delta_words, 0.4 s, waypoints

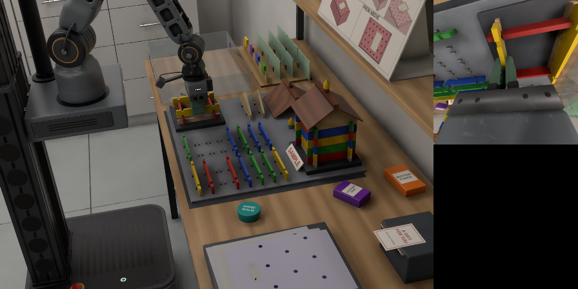R -114 827 1510, 0 100 0, -20 0 98, 5. Base. Camera 890, -4 53 84, 100 7 0

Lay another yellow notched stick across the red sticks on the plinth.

R down 9 close 5 B500500500
